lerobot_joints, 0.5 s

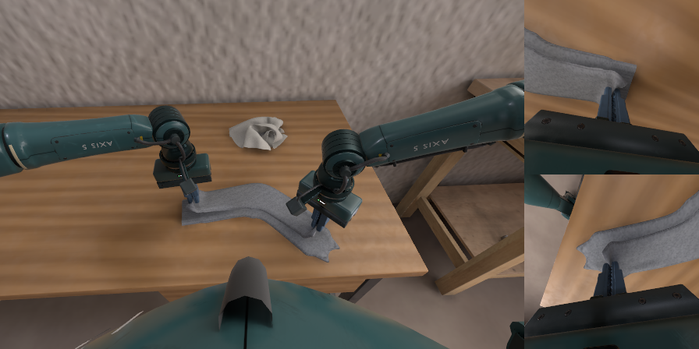R joints 103 37 -123 119 -93 63 -54, 371 -143 844, 0 0 -100, 72 69 0, 3. L joints 84 37 -98 98 -97 80 -109, 461 149 841, 0 1 -100, -15 99 1, 3. Torso joints 365. Base. Head -3 47. Camera 109 -4 1293, 68 -3 -73, -5 -100 0
{"right_j1.pos": 102.9, "right_j2.pos": 37.3, "right_j3.pos": -122.7, "right_j4.pos": 119.1, "right_j5.pos": -92.9, "right_j6.pos": 63.4, "right_j7.pos": -54.5, "right_grip.pos": 3, "left_j1.pos": 83.5, "left_j2.pos": 36.8, "left_j3.pos": -97.9, "left_j4.pos": 98.3, "left_j5.pos": -97.1, "left_j6.pos": 79.7, "left_j7.pos": -109.0, "left_grip.pos": 3, "t1.pos": 364.9, "forward.pos": 0.0, "left.pos": 0.0, "turn_left.pos": 0.0, "pan.pos": -2.9, "tilt.pos": 46.9}

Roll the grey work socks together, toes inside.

{"right_j1.pos": 101.2, "right_j2.pos": 35.7, "right_j3.pos": -125.1, "right_j4.pos": 120.6, "right_j5.pos": -96.9, "right_j6.pos": 60.8, "right_j7.pos": -50.2, "right_grip.pos": 5, "left_j1.pos": 81.5, "left_j2.pos": 37.4, "left_j3.pos": -99.2, "left_j4.pos": 100.5, "left_j5.pos": -99.3, "left_j6.pos": 77.8, "left_j7.pos": -107.0, "left_grip.pos": 0, "t1.pos": 364.3, "forward.pos": -0.1, "left.pos": 0.0, "turn_left.pos": 0.0, "pan.pos": -2.8, "tilt.pos": 46.9}
